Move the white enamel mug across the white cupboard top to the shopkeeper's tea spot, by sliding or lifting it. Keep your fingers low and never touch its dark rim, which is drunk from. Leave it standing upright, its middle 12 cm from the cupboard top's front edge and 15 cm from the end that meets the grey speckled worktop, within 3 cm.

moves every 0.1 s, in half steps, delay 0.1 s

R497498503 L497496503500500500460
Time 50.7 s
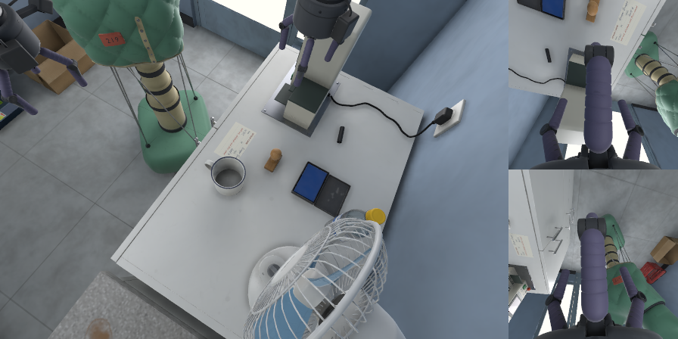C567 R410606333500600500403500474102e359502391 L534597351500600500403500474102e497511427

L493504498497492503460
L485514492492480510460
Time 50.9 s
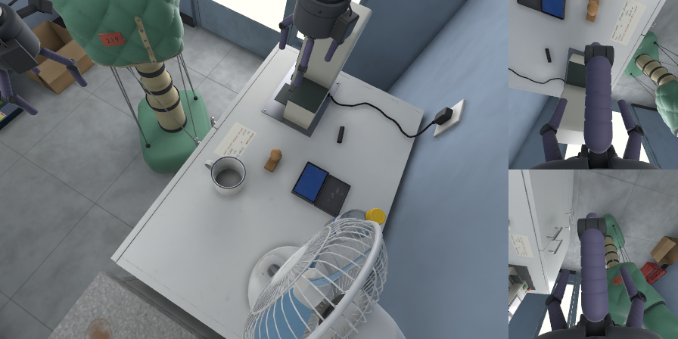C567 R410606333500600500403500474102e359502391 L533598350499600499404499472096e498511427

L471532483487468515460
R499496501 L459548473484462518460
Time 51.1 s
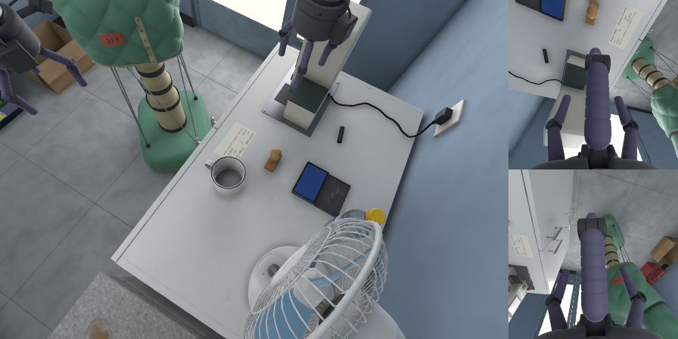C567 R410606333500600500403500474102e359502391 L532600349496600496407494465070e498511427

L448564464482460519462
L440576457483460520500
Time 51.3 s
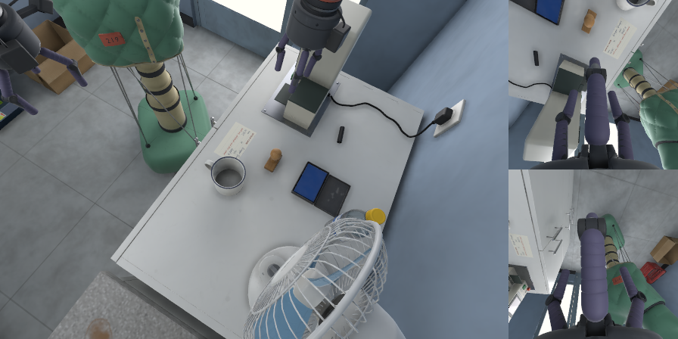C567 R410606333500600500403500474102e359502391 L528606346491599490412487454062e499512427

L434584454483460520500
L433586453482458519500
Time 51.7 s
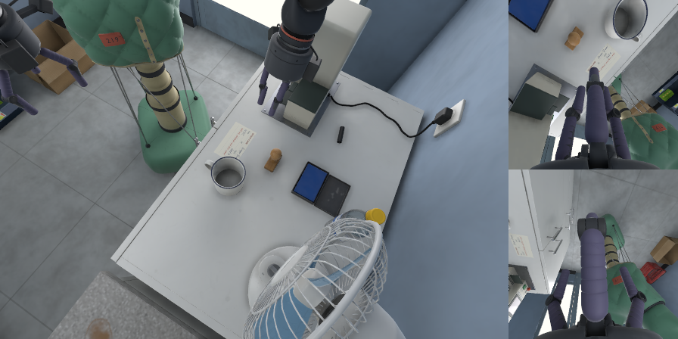C567 R410606333500600500403500474102e359502391 L517621338483596477428472436032e500517422

L438580456481460520500
L443574458481460520500
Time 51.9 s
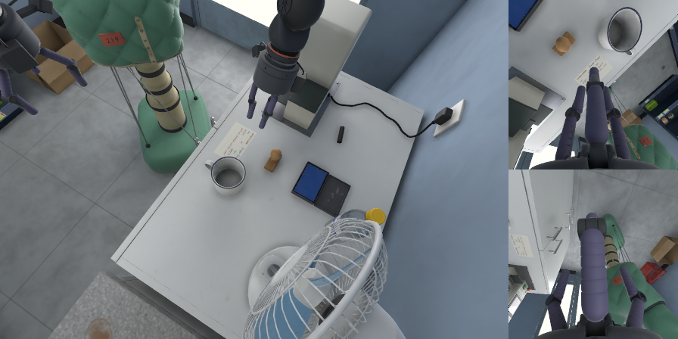C567 R410606333500600500403500474102e359502391 L511629334480593470439464430032e500520420

L451560464482460519500
L462546473484462518500
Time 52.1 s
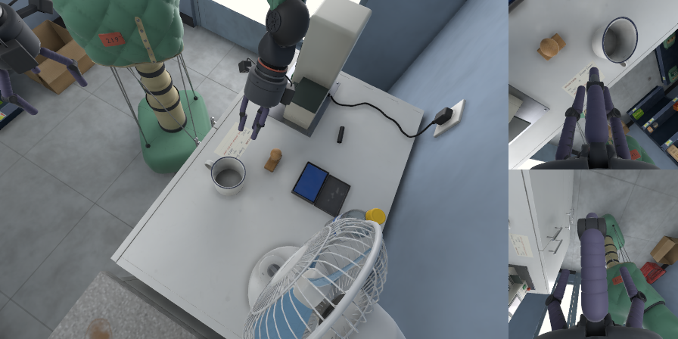C567 R410606333500600500403500474102e359502391 L507635330479590463450457425032e500523418

L477526483487470515500
L487512495491482508500
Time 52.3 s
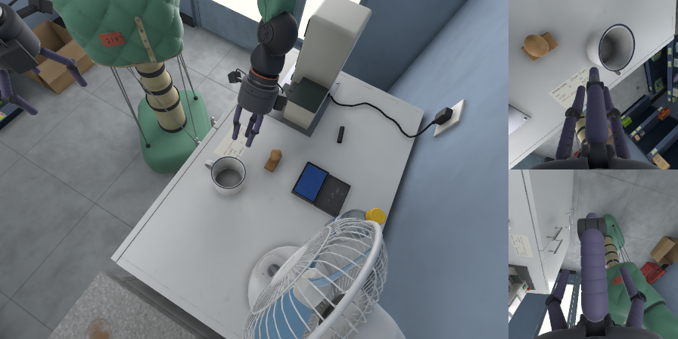C567 R410606333500600500403500474102e359502391 L504638328479588457460452422032e501525417

L496500498
hold
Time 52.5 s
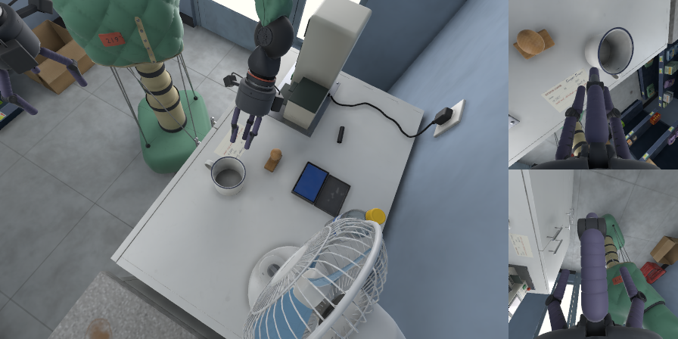C567 R410606333500600500403500474102e359502391 L504639328479587455463450421032e501525417

hold
hold
hold
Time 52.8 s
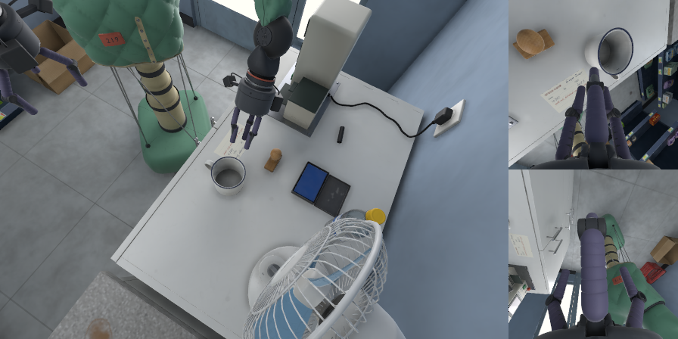C567 R410606333500600500403500474102e359502391 L504639328479587455463450422032e501525417

L497494503
L496492504
hold
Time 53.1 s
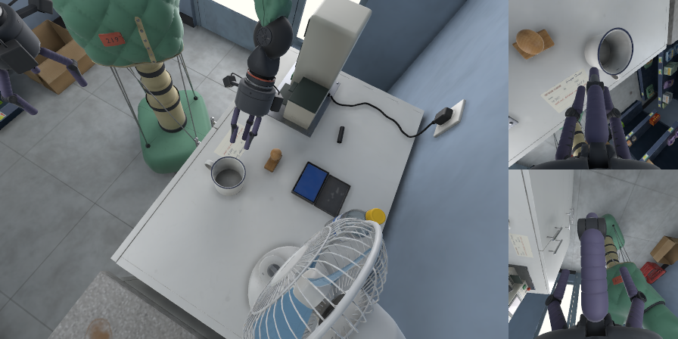C567 R410606333500600500403500474102e359502391 L504639328479587455463450422032e501525417

hold
hold
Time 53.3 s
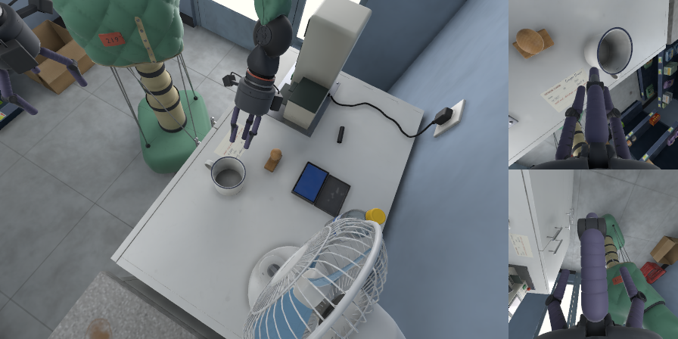C567 R410606333500600500403500474102e359502391 L504638328479587455463450422032e501525417

hold
L500508500
L500522500500502500500
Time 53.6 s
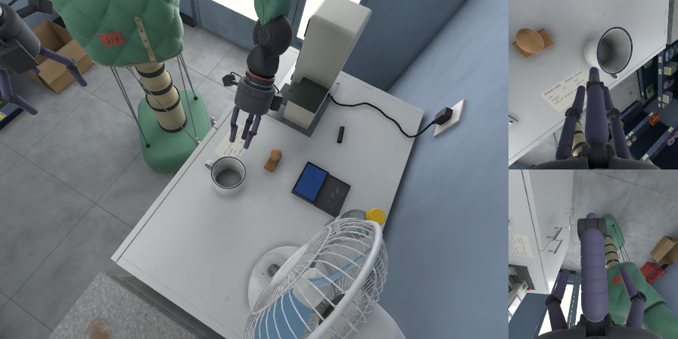C567 R410606333500600500403500474102e359502391 L504638328479587455463450422032e501525417

L501546499500504500500
L502564496
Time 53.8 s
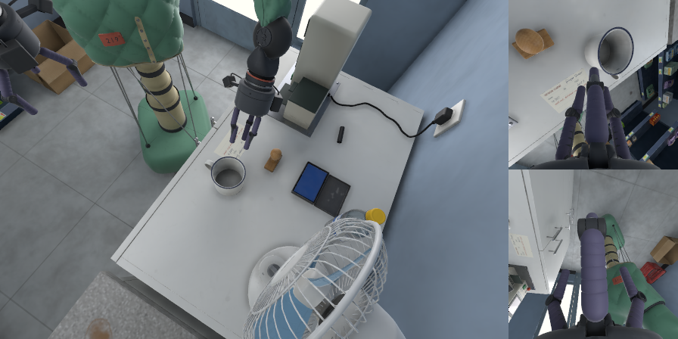C567 R410606333500600500403500474102e359502391 L504641328479587455463450422032e502527416

L502576493500502500500
L498578489
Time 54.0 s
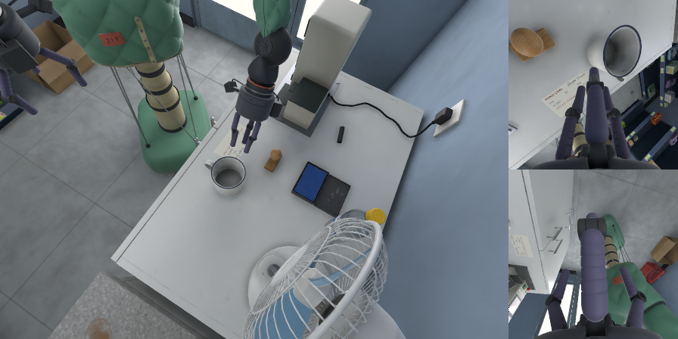C567 R410606333500600500403500474102e359502391 L504647327478587455462450422032e503532413

L492562480
L487540471
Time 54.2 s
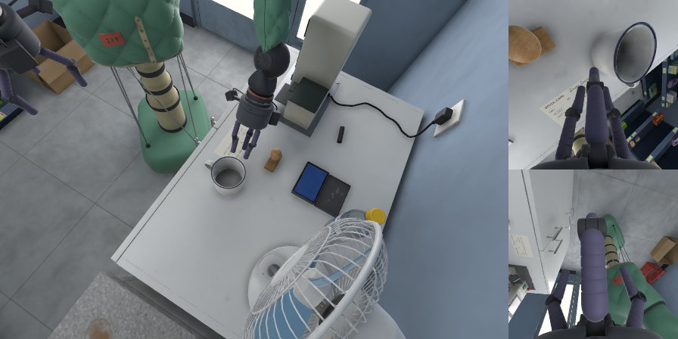C567 R410606333500600500403500474102e359502391 L504654326478587456462450422032e503538410

L483516467
L480504466
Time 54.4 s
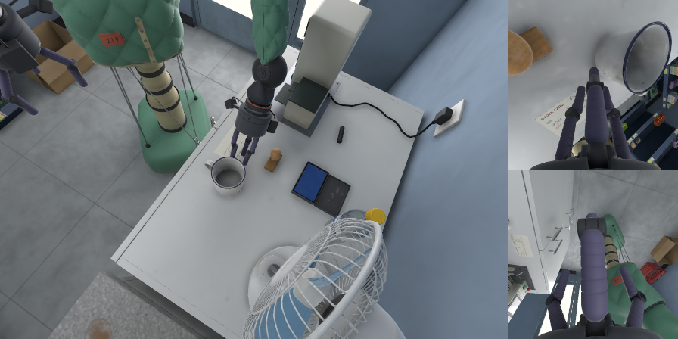C567 R410606333500600500403500474102e359502391 L503658323478587455462450422032e503541408

L479498465
L475498458
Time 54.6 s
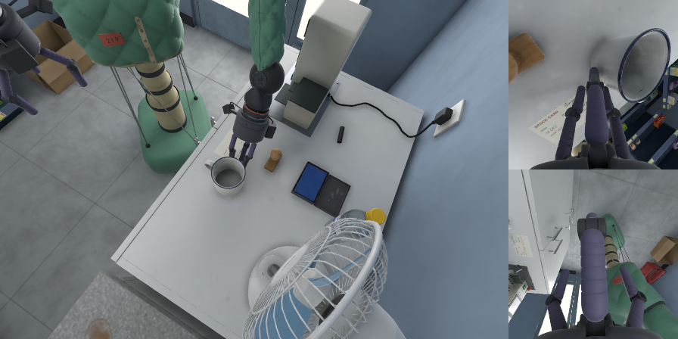C567 R410606333500600500403500474102e359502391 L502658320478587455462450422032e501542406

L470496443
L464496430
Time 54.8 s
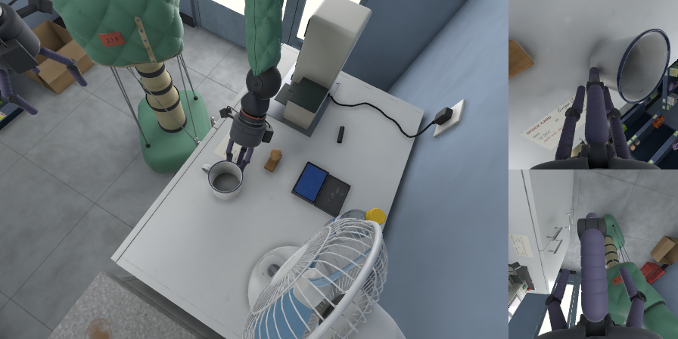C567 R410606333500600500403500474102e359502391 L500659316478587455462450422032e500544403

L457496420
L457496417
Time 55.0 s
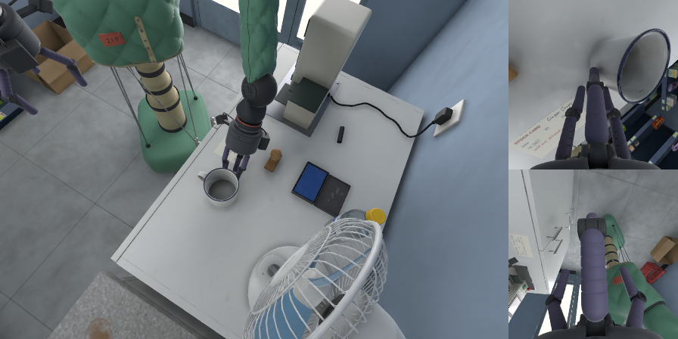C567 R410606333500600500403500474102e359502391 L497659310478587456462450422032e497546399

L456496416
L457496417
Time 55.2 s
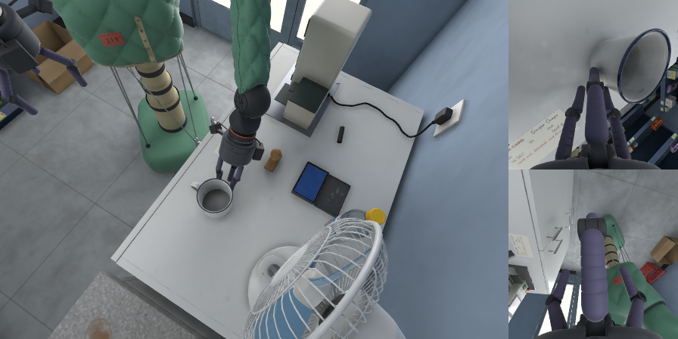C567 R410606333500600500403500474102e359502391 L493659302478587456462450422032e493550395

L458496422
L463496426
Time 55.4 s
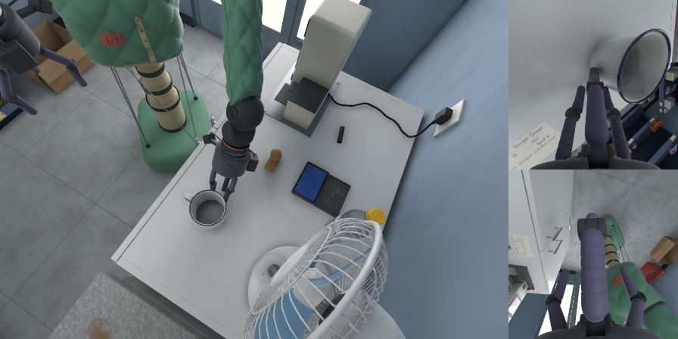C567 R410606333500600500403500474102e359502391 L489659294478587456462450422032e489555391

L469496442
L476496459
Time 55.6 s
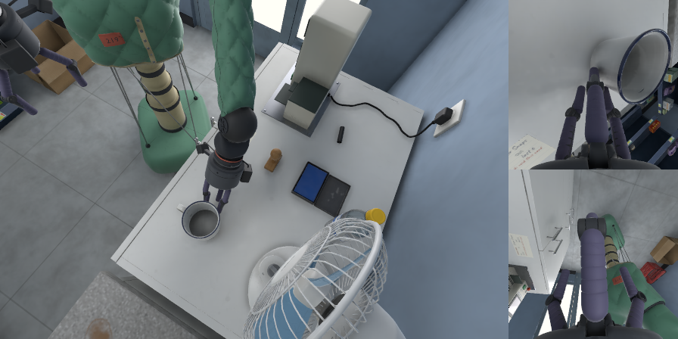C567 R410606333500600500403500474102e359502391 L486659288478587456462450422032e486559388

L485496478
hold
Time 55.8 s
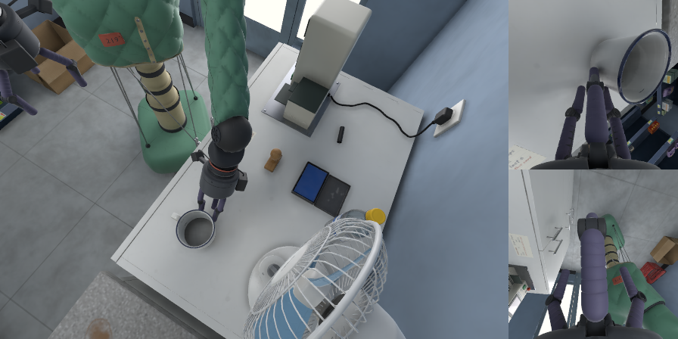C567 R409606333500600500403500474102e359502391 L484659284478587456462450422032e484561386

hold
hold
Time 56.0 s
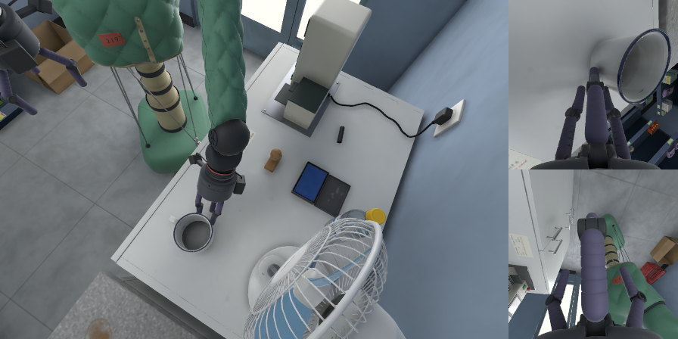C567 R409606333500600500403500474102e359502391 L484659284478587455462450422032e484561386

L505484514500500500540
L511470527500500500540
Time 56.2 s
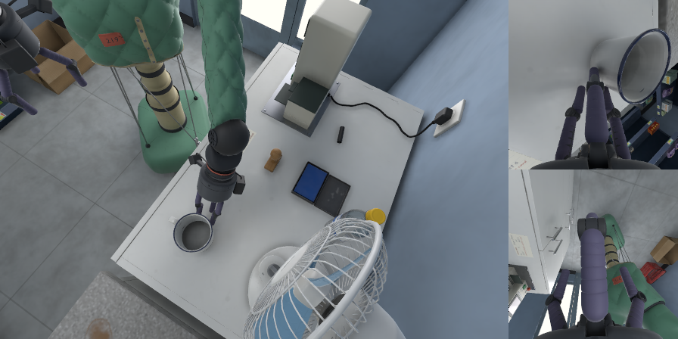C567 R409606333500600500403500474102e359502391 L484658284478587455462450422032e484561386

L521444543500500500540
L526422555500500500540
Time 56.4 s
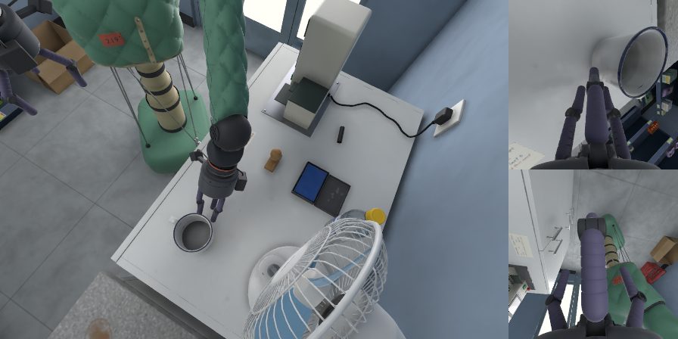C567 R409606333500600500403500474102e359502391 L485655287478587455462450422033e486555388

L526398555500500500540
L522386551500500500540
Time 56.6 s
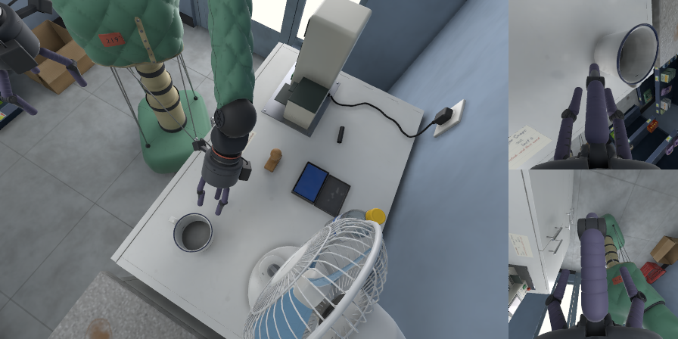C567 R410606333500600500403500474102e359502391 L488647292478587455462450422061e489547393

L517380539500502500539
L511384530
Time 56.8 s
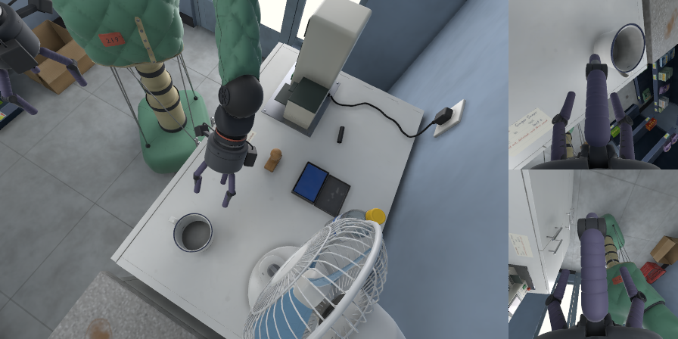C567 R410606333500600500403500474102e359502391 L490637296478586454462450422073e490538397

L507404523
L503428516
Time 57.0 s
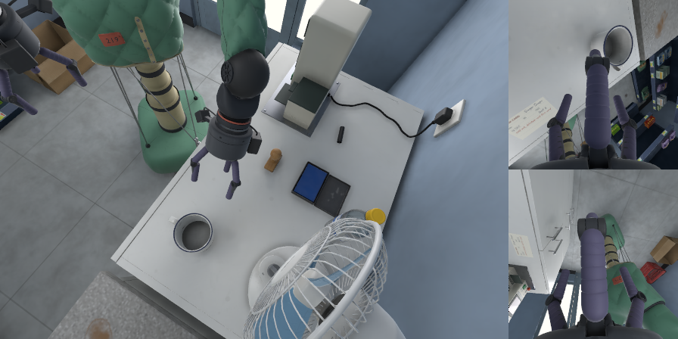C567 R410606333500600500403500474102e359502391 L491628298478586455462450423099e490532401

L501458510
hold
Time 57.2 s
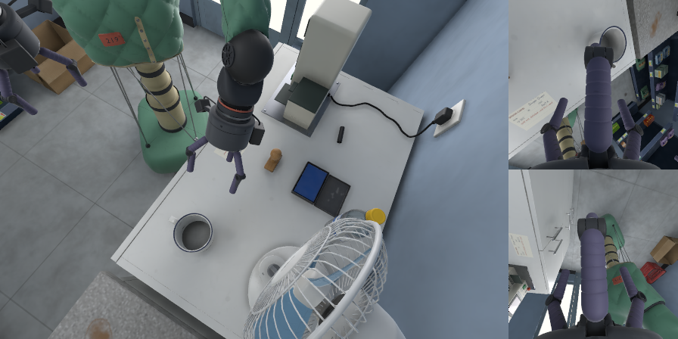C567 R410606333500600500403500474102e359502391 L491623299478586455462450423100e490529403

hold
hold
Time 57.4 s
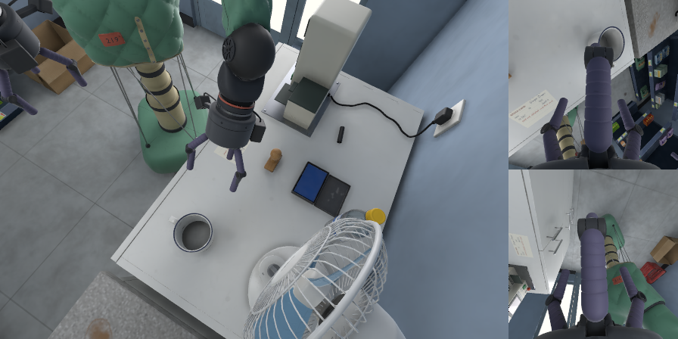C567 R410606333500600500403500474102e359502391 L491623299478587455462450422100e490529403

hold
hold
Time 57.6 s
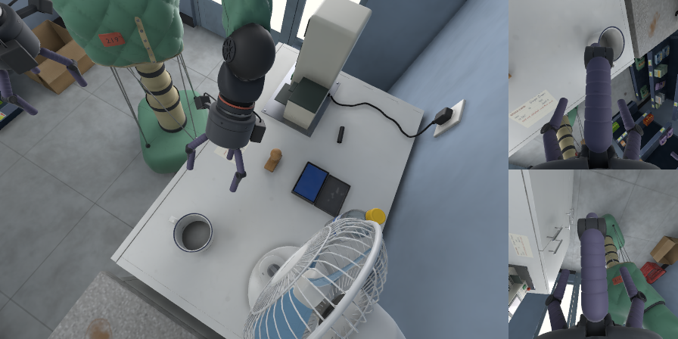C567 R410606333500600500403500474102e359502391 L491623299478587455461450422100e490529403

hold
hold
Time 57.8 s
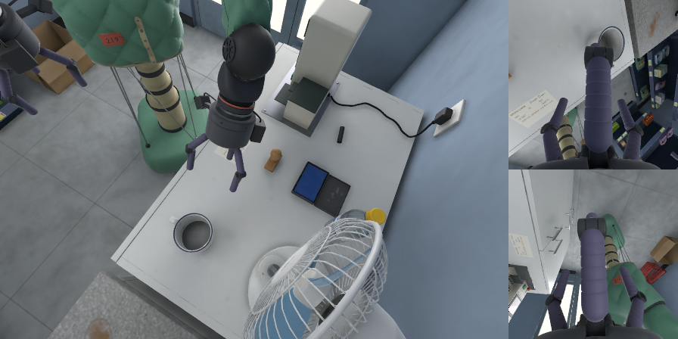C567 R410606333500600500403500474102e359502391 L491623299478587455461450422100e490529403

hold
hold
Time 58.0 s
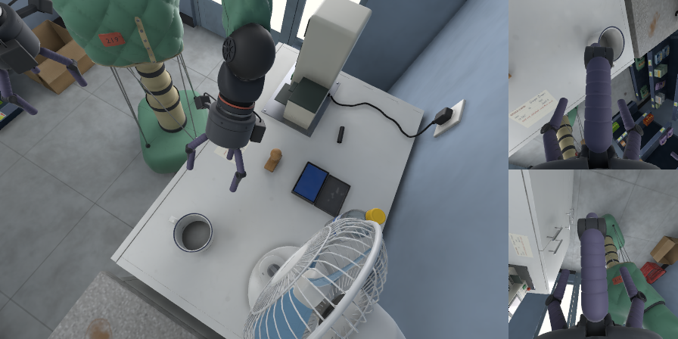C567 R410606333500600500403500474102e359502391 L491623299478587455461450422100e490529403

done
